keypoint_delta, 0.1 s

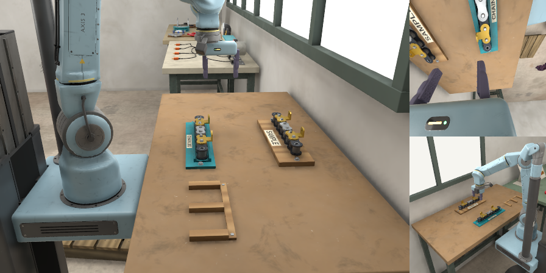R 8 236 981, 1 100 0, -100 1 -4, 72. Camera 422, 0 40 92, 100 0 0

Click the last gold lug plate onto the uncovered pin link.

done
